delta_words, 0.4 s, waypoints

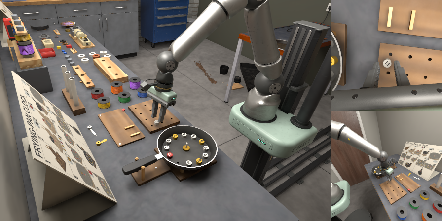R 1 544 733, -11 99 -12, -71 0 71, 29. Camera 600, 3 57 82, 100 -6 0

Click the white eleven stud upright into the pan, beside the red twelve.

R left 1 near 2 tipaway 5 cw 28 tipright 7
